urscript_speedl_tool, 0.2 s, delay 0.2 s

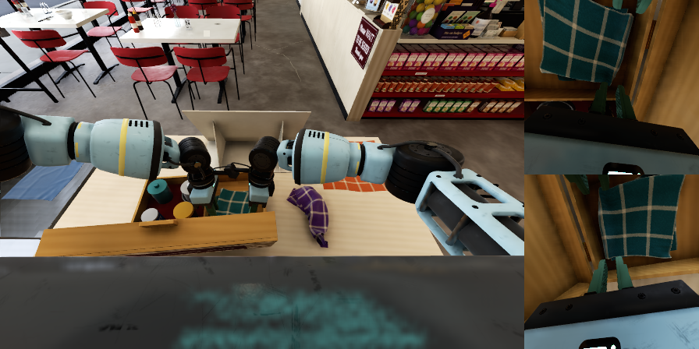R -31 535 288, -19 96 -21, -5 20 98, 17. L -150 537 284, 7 98 -19, -2 -19 -98, 17. Base. Head 0 52. Camera 623, 0 78 62, 100 0 0

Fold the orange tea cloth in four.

speedl(in_tool([0.004, 0.023, -0.133, -0.20, -0.13, 0.03]), a=5) # right
rq_move(217) # right
speedl(in_tool([-0.013, -0.034, -0.133, 0.18, -0.03, 0.20]), a=5) # left
rq_move(216) # left
set_base([0.000, 0.000, 0.00])
set_head([0.00, 0.00])
